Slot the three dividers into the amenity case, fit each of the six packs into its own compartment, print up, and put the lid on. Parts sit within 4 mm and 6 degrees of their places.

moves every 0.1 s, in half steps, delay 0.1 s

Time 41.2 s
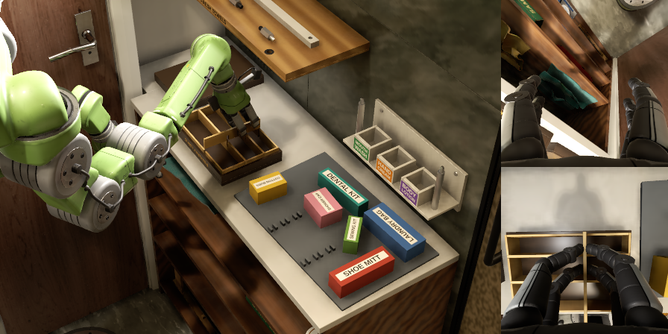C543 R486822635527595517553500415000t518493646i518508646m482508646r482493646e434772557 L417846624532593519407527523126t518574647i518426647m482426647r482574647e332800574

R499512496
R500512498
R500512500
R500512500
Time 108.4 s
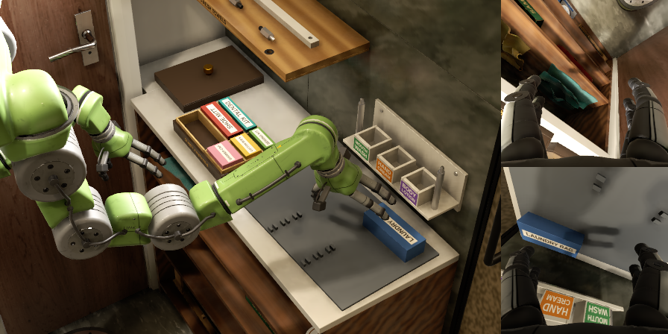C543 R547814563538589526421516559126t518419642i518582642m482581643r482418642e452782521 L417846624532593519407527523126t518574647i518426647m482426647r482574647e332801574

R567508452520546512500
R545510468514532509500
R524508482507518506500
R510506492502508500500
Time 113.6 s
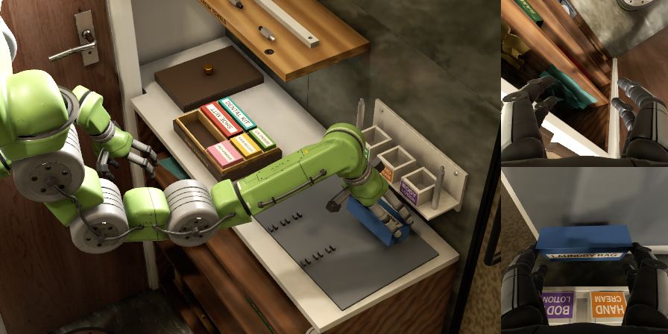C543 R555812560539588527442500582126t518424646i518575646m482570647r482429647e461778520 L417846624532593519407527523093t518557647i518448647m482448647r482552647e332801574

R414486562503502496500 Lt500492500i500511500m500511500r500489500
R413490566503502496500 Lt500491500i500511500m500511500r500489500
R415490566 Lt500491500i500512500m500512500r500488500
R417490565503500496500 Lt500491500i500512500m500512500r500488500
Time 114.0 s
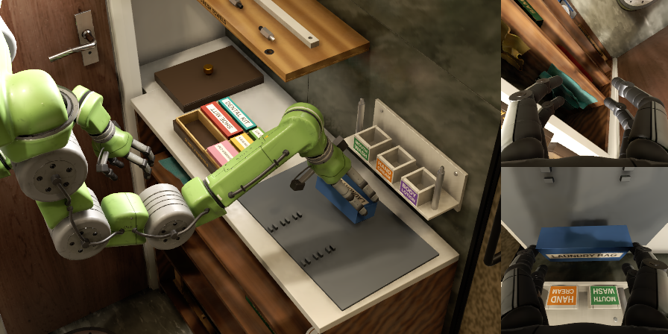C543 R538809573542586528444501583126t518424646i518575646m482570647r482429647e449784523 L417846624532593519407527523071t518547647i518461647m482461647r482539647e332801574

R417490567503502496500 Lt500492500i500511500m500511500r500489500
R417494565503502496500 Lt500490500i500506500m500506500r500494500
R417494565 Lt500488500i500504500m500504500r500496500
R417494565503500496500 Lt500495499m500502499r500498499
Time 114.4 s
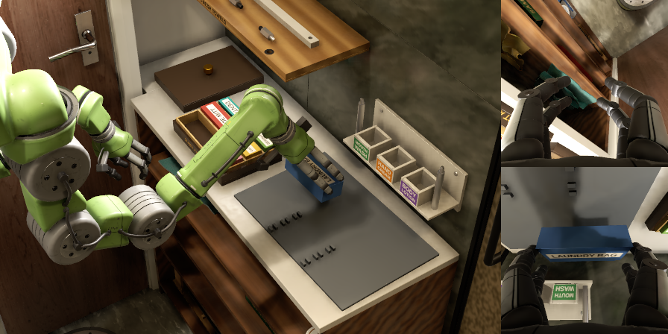C543 R522808587545585529445501583126t518424646i518575646m482570647r482429647e439788527 L417846624532593519407527523048t518536647i518472647m482472647r482528647e332801574

R417494565503500496500 Lt500492498i500514496m500514496r500486496
R416498562503502496500 Lt500497500i500501500m500501500r500499500
R416498562503502496500 Lt500493499i500508498m500508498r500492498
R415500564503500496500 Lt500499501i500494502m500494502r500506502
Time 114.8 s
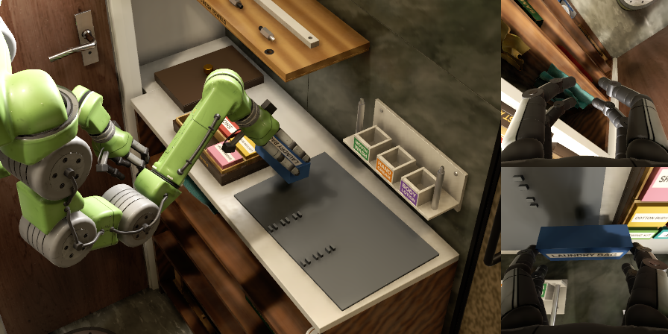C543 R504807601548583530446501584126t518424646i518575646m482570647r482429647e431790530 L417846624532593519407527523033t518528646i518478646m482478645r482522645e332801574

R417500565503500496500e468496516 Le500502500
R418502563503502496500 Lt500501501
R416502560503502496500
R414502562505500497500 Li500499500m500499500r500501500
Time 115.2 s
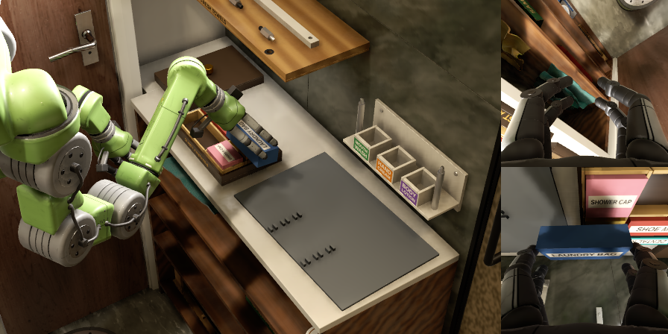C543 R487808615551581530447502585126t518424646i518575646m482570647r482429647e424790534 L417846624532593519407527523037t518527647i518474647m482474647r482526647e332801574

R416504562505500497500
R416506562
R418504561503500496500
R421506557503500496500
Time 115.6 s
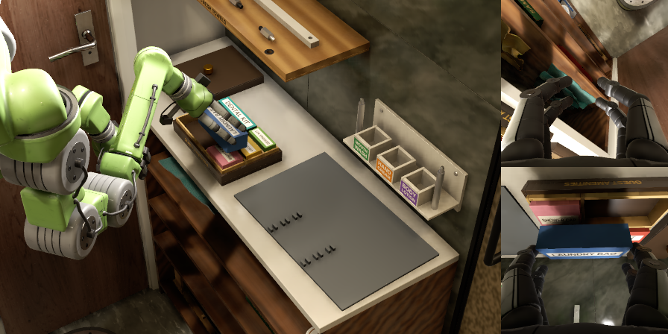C543 R470809629553579531448501585126t518424646i518575646m482570647r482429647e418789540 L417846624532593519407527523037t518526647i518474647m482474647r482526647e332801574

R433506548
R452506533502500498500
R474506519
R488508508502500500500
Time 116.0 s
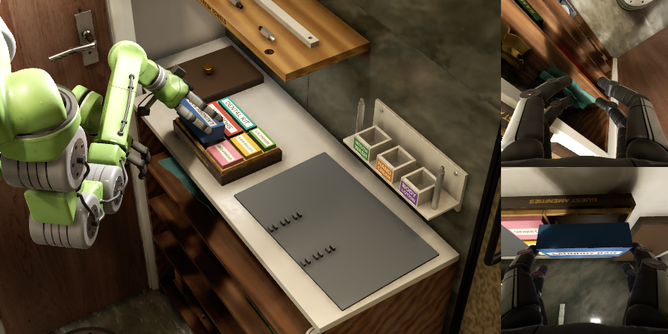C543 R457810639555577532448502585126t518424646i518575646m482570647r482429647e413788547 L417846624532593519407527523037t518526647i518474647m482474647r482526647e332801574

R498506502
R500504498
hold
hold
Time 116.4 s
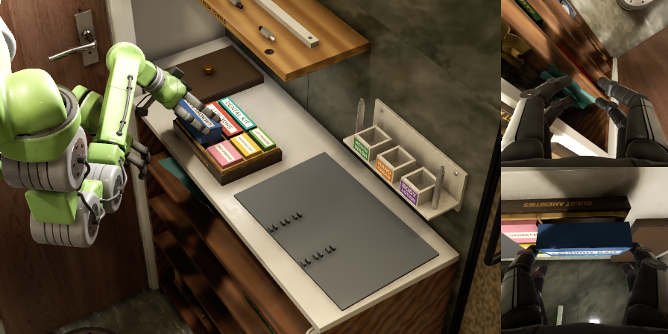C543 R457812640554577532448501586126t518424646i518575646m482570647r482429647e413788547 L417846624532593519407527523037t518526647i518474647m482474647r482526647e332801574

hold
hold
hold
R501500494 L501498496
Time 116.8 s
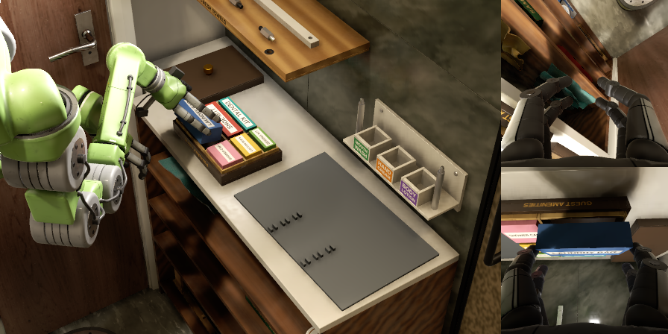C543 R457812640554577532448501585126t518424646i518575646m482570647r482429647e413788547 L417846624532593519407527523037t518526647i518474647m482474647r482526647e332801574

hold
hold
hold
R502498498 L498504498
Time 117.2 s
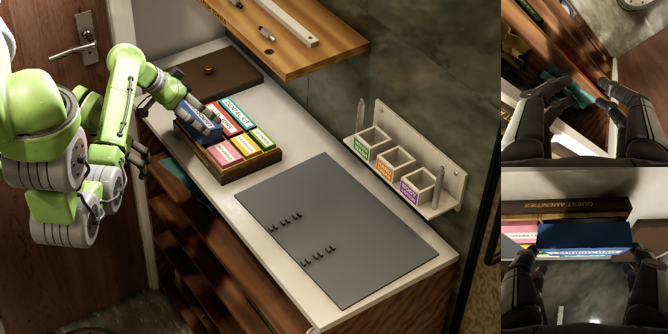C543 R457812639554577532448501585126t518424646i518575646m482570647r482429647e413788547 L417846624532593519407527523037t518526647i518474647m482474647r482526647e332801574

R506500499 L498508498
R508504502 L500514498
R508508502 L500520498
R506510501 L498524498
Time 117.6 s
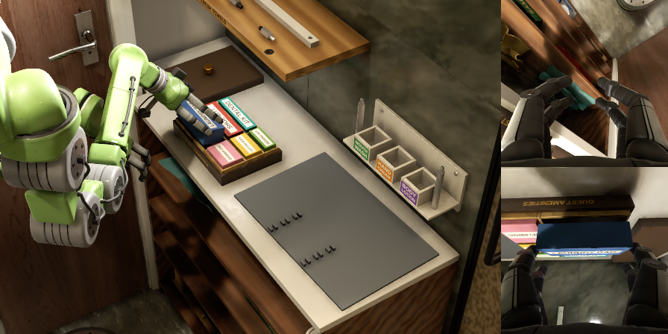C543 R459813640554577532448501586126t518424646i518575646m482570647r482429647e414788547 L417849624532593519407527523037t518526647i518474647m482474647r482526647e331801574

R504510501 L498522498
R502506500 L500518498
R500504498 L498512498
hold
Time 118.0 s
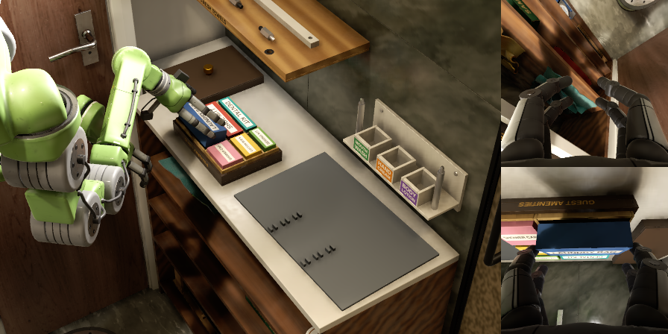C543 R460815640554578532448501586126t518424646i518575646m482570647r482429647e414789547 L417853624532593519407527523037t518526647i518474647m482474647r482526647e331801574

L498500498
hold
hold
R500500500 L500498498
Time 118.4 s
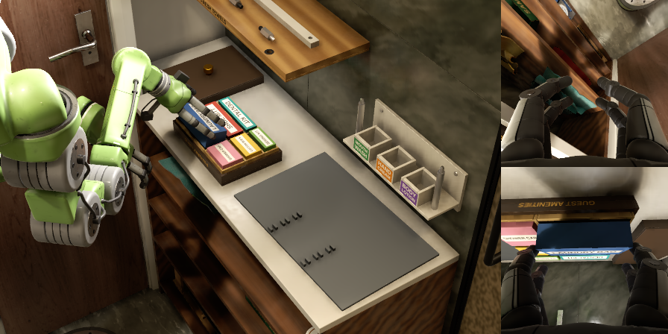C543 R460815640554577532448501586126t518424646i518575646m482570647r482429647e414789547 L417854624532593519407527523037t518526647i518474647m482474647r482526647e331801574

R502500500
R502502500
R500504498
R498506498
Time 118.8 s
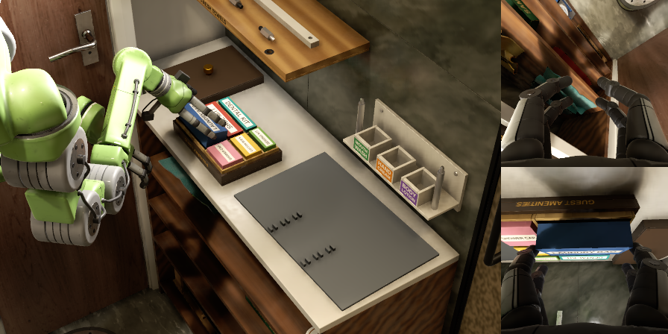C543 R460816641554577532448501585126t518424646i518575646m482570647r482429647e414789547 L417854624532593519407527523037t518526647i518474647m482474647r482526647e331801574

R497506495
hold
hold
hold
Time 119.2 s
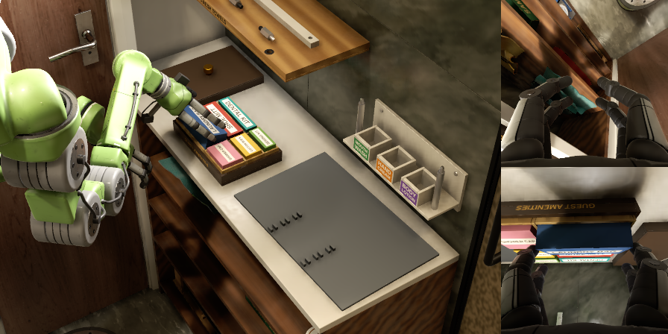C543 R460817640554577532448501585126t518424646i518575646m482570647r482429647e414789547 L417854624532593519407527523037t518526647i518474647m482474647r482526647e331801574

R498498498
R495500497
R493502494
R493504493
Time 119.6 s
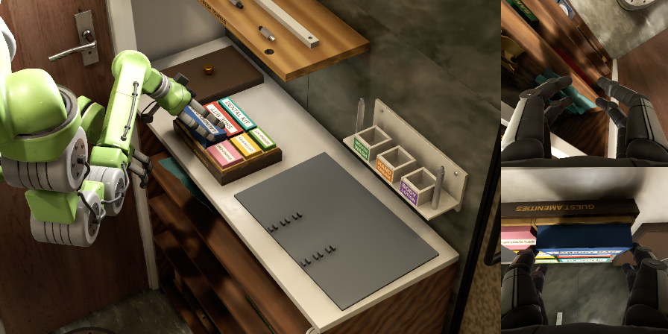C543 R459817640554577532448501585126t518424646i518575646m482570647r482429647e414790547 L417854624532593519407527523037t518526647i518474647m482474647r482526647e331801574

R493504493
R493508494
R497510495
R499508496
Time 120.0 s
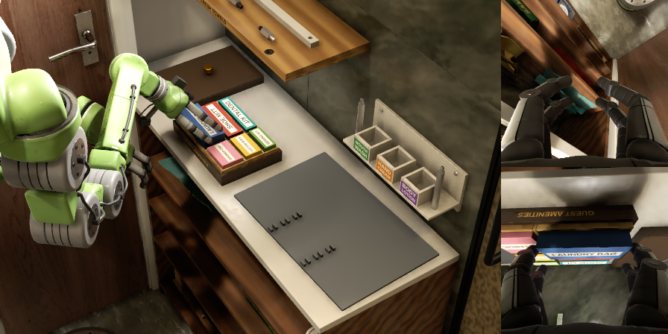C543 R458819640554577532448501586126t518424646i518575646m482570647r482429647e413790546 L417854624532593519407527523037t518526647i518474647m482474647r482526647e331801574

R500504498
R498504498
hold
hold
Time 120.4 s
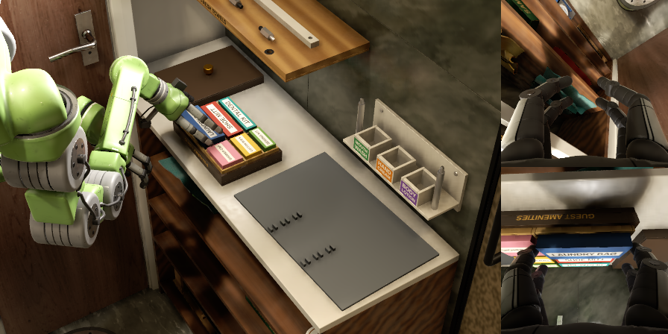C543 R458820640554577532448501586126t518424646i518575646m482570647r482429647e413791545 L417854624532593519407527523037t518526647i518474647m482474647r482526647e331801574

hold
Rt500501501i500498501
R500496498t500499500i500500501
Ri500501500m500501500r500499500
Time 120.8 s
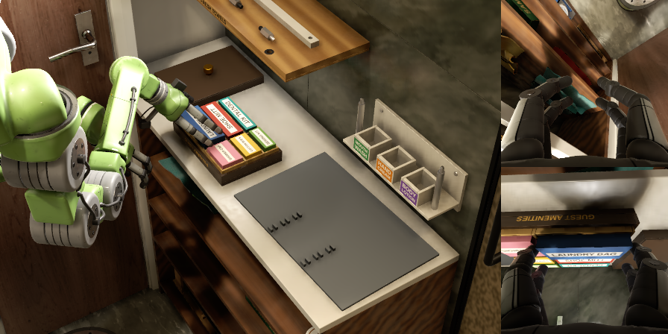C543 R458820640554577532448501586126t518424646i518575646m482570647r482429647e413791545 L417854624532593519407527523037t518526647i518474647m482474647r482526647e331801574

Rt500499499i500502499m500502500r500498499
R498494498t500497498i500503498m500506498r500495498
R498490498t500492495i500508495m500511495r500490495
R499484496t500494496m500510495r500490495
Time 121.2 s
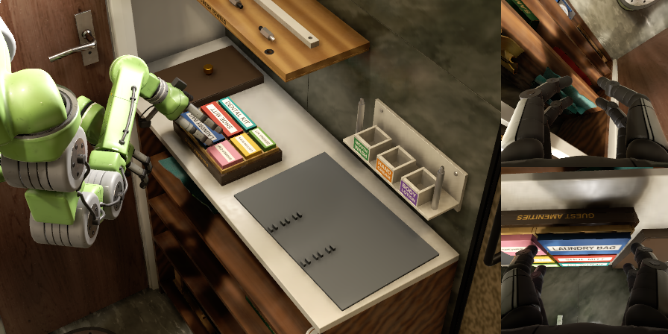C543 R458819640554577532448501586126t518421644i518577645m482574646r482426646e413791546 L417854624532593519407527523037t518526647i518474647m482474647r482526647e331801574

R501478494t500497498i500505497
R505466487
R511458474500500502500
R520462451497500505500
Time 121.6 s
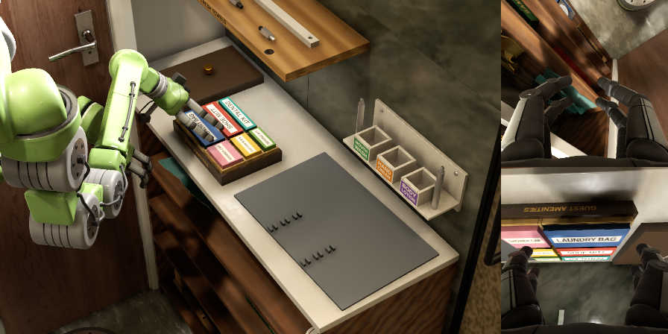C543 R459814638554577532448501585126t518417641i518583641m482582642r482418642e413790545 L417854624532593519407527523037t518526647i518474647m482474647r482526647e331801574

R530472431496500507500
R538478416496500507500
R542480406494500509500
R544482403494500509500
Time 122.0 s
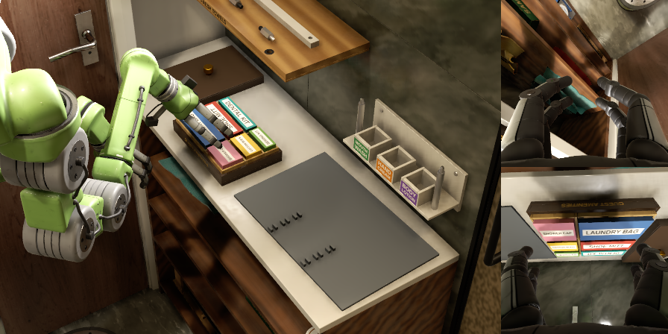C543 R465808623550581531447500585126t518417641i518583641m482582642r482418642e415791538 L417854624532593519407527523037t518526647i518474647m482474647r482526647e331801574

R544484403494502509500e509496447 Le500502500
R542488404494502509500
R542490404492500509500
R544492403492500509500
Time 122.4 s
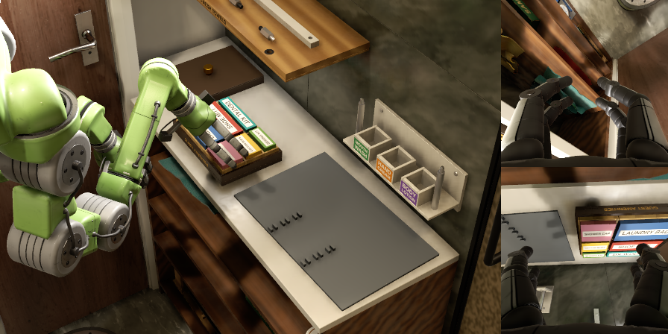C543 R474805603544585528447499585126t518417641i518583641m482582642r482418642e417791526 L417854624532593519407527523037t518526647i518474647m482474647r482526647e331802574

R544494403494502511500
R542496404494502511500
R542498404494500509500
R542502404494500509500
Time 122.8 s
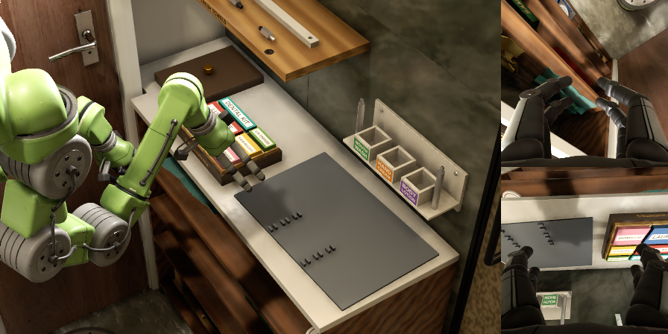C543 R482804583538589525448498585126t518417641i518583641m482582642r482418642e418790518 L417854624532593519407527523037t518526647i518474647m482474647r482526647e331802574

R541502408494500509500
R537504420494502507500
R529502437495502505500
R518502461495500503500
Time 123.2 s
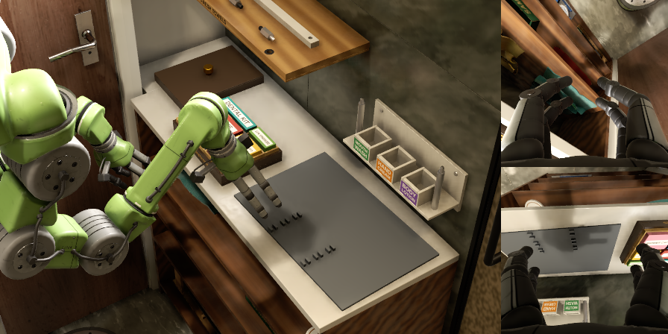C543 R490805565532592523448497585126t518417641i518583641m482582642r482418642e418789512 L417854624532593519407527523037t518526647i518474647m482474647r482526647e331802574

R508500479
R502500492
hold
hold
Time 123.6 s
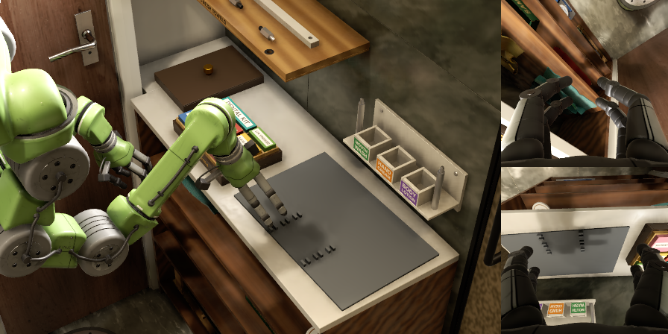C543 R492805561531593521447498585126t518417641i518583641m482582642r482418642e418788511 L417854624532593519407527523037t518526647i518474647m482474647r482526647e331802574

hold
hold
R498500502 L500500502
hold
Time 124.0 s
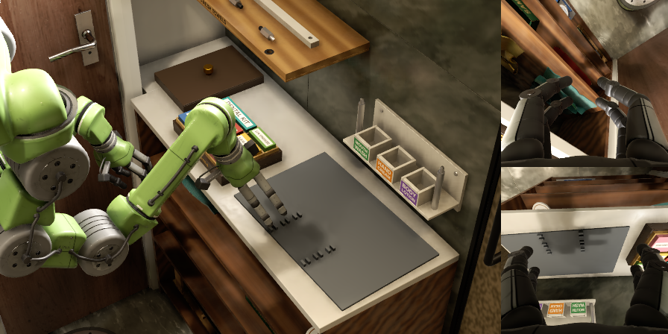C543 R492805561531593521447498585126t518417641i518583641m482582642r482418642e418788511 L417854624532593519407527523037t518526647i518474647m482474647r482526647e331802574

L498500500
hold
hold
R498500498
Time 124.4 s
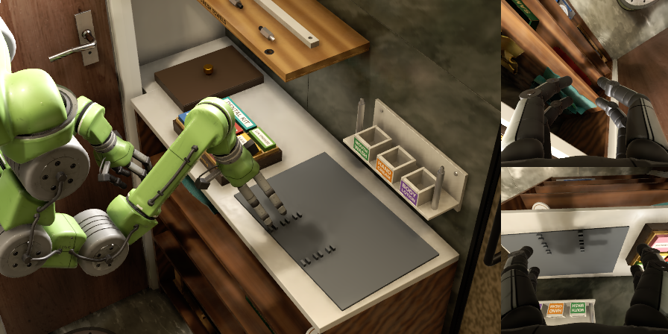C543 R492805561531593521447498585126t518417641i518583641m482582642r482418642e418788511 L417854624532593519407527523037t518526647i518474647m482474647r482526647e331802574

R498510498e498504500 L500508500e498508498
R500526500e498516500 L500524500e498520498
R500538500e498530500 L500538500e498528498
R498536500e498532500 L500536500e498530498
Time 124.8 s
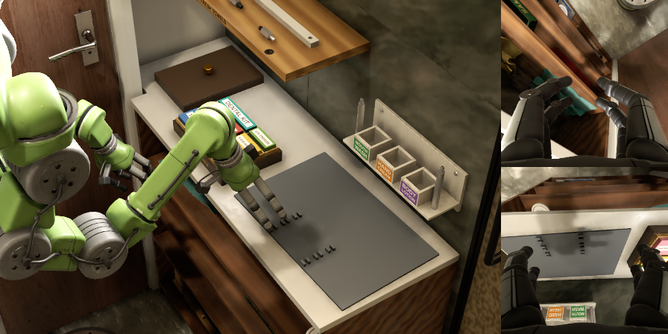C543 R492809561531593521447498585126t518417641i518583641m482582642r482418642e418790511 L417857624532593519407527523037t518526647i518474647m482474647r482526647e331804574

R498530500e500528500 L498530500e498530498
R498528500e500528500 L498528500e498530500
R498528500e502528500 L498528498e498530498
R500528498e502528500 L500528498e498530498
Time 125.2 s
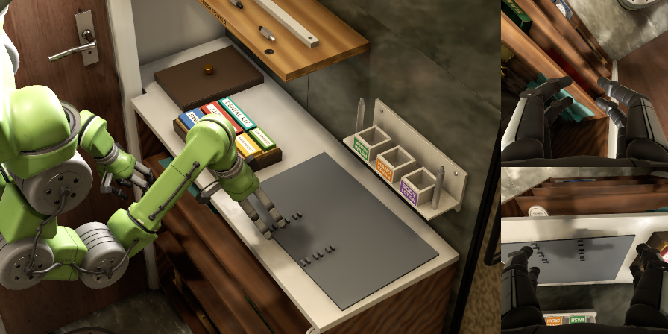C543 R491816561531593521447498585126t518417641i518583641m482582642r482418642e417797511 L417864624532593519407527523037t518526647i518474647m482474647r482526647e331810573

R500528498e502528500 L500528500e498530498
R500528500e502528500 L500528500e498530498
R498528500e502530500 L500528500e498530498
R498520500e504526503 L500520500e498528498
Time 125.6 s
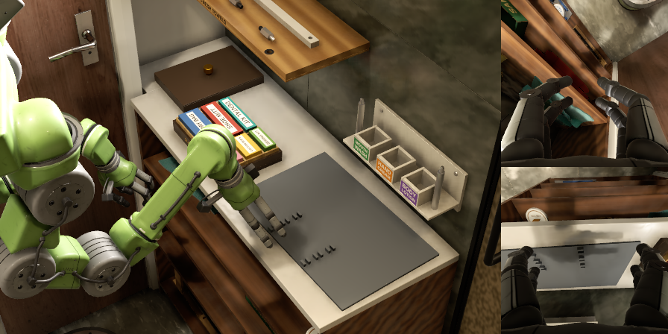C543 R492823561531593521447498585126t518417641i518583641m482582642r482418642e417804511 L417871624532593519407527523037t518526647i518474647m482474647r482526647e331818574

Re505516503 L498508500e498520498
hold
hold
hold
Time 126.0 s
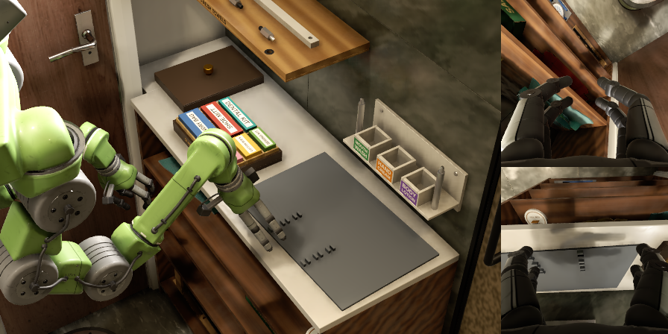C543 R492824561531593521447498585126t518417641i518583641m482582642r482418642e418807511 L417872624532593519407527523037t518526647i518474647m482474647r482526647e331820573

hold
hold
hold
Le500508500
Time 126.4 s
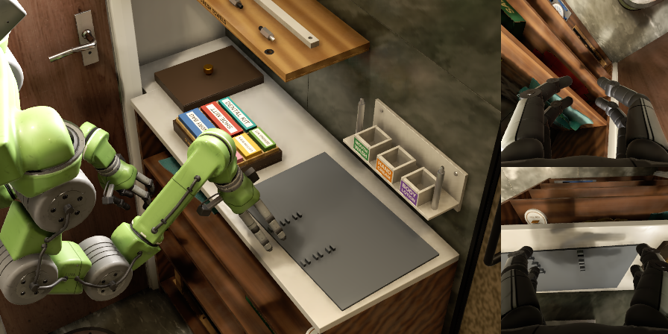C543 R492824561531593521447498585126t518417641i518583641m482582642r482418642e418806511 L417872624532593519407527523037t518526647i518474647m482474647r482526647e331820574

hold
L500494500
L500484500
L500468500
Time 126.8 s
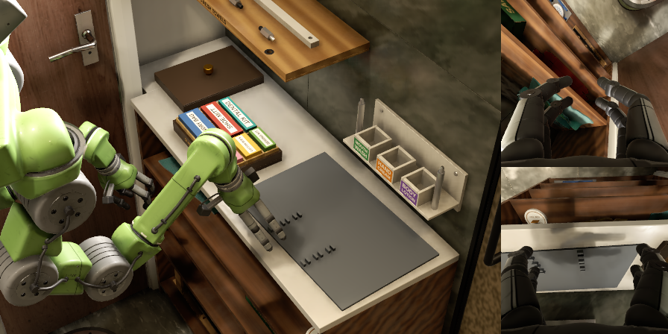C543 R492824561531593521447498585126t518417641i518583641m482582642r482418642e418807511 L417871624532593519407527523037t518526647i518474647m482474647r482526647e331821574

L500448500e507502504
L500430500e513504507
L505416507e526504513
L513410525504502501500e549510522
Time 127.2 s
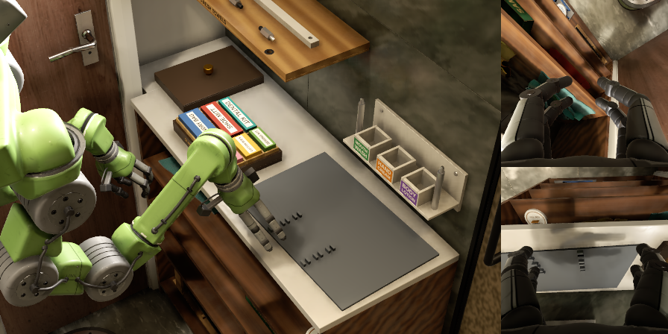C543 R492824561531593521447498585126t518417641i518583641m482582642r482418642e418807511 L417860624532593519407527523037t518526647i518474647m482474647r482526647e333821574

L524406544508506502500
L535404566510510500500
L544402583514512501500
L549400592516512503500
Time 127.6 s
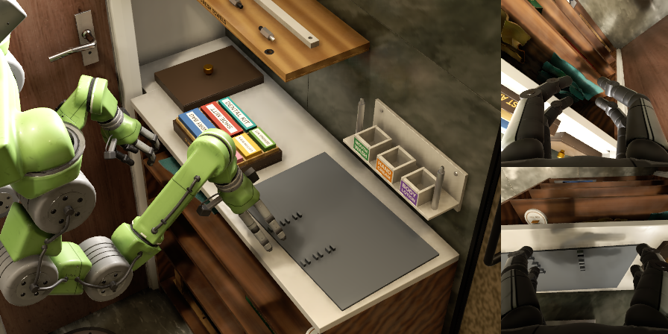C543 R492824561531593521447498585126t518417641i518583641m482582642r482418642e418807511 L425837638533591524409525531037t518526647i518474647m482474647r482526647e352822585

L550400594516514503500
L550404594516514503500
L548410594516512501500
L549422592518512502500
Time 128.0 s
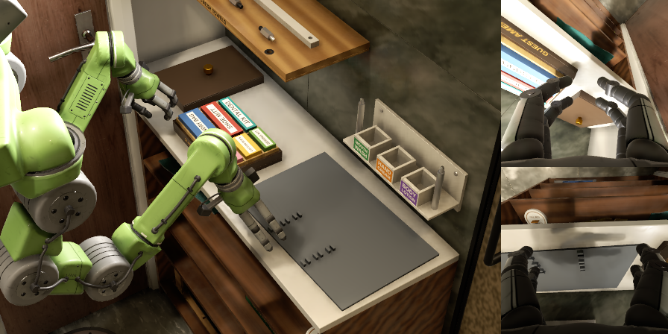C543 R492824561531593521447498585126t518417641i518583641m482582642r482418642e418807511 L436818658534589530411519542037t518526647i518474647m482474647r482526647e372814601

L548440594518514504500
L549466592518514504500
L548486594518512502500
L550500594518512502500
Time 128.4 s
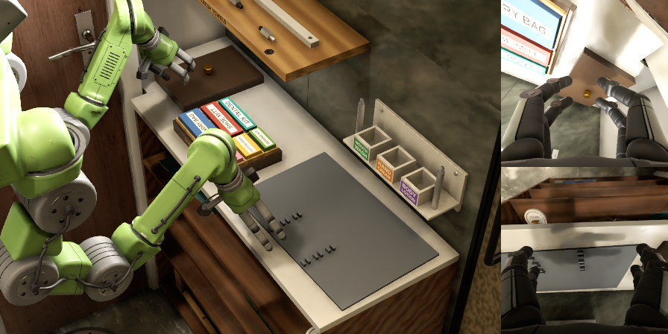C543 R492824561531593521447498585126t518417641i518583641m482582642r482418642e418807511 L445809675535587536415512551037t518526647i518474647m482474647r482526647e382808612

L551508592518512504500
L548512587518512504500
L543514578516510501500
L533514558514508501500
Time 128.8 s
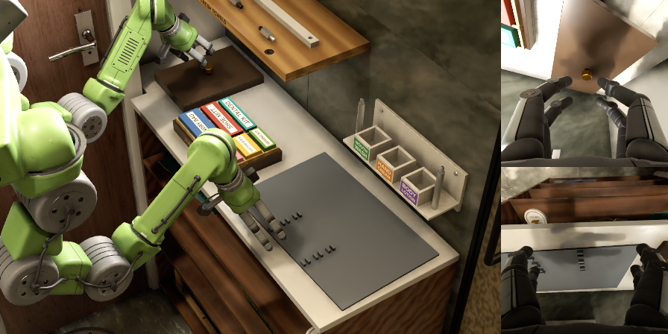C543 R492824561531593521447498585126t518417641i518583641m482582642r482418642e418807511 L457811697535583543420503560037t518526647i518474647m482474647r482526647e392805625

L521516537510506500500
L509514516
L504510503
L500506498
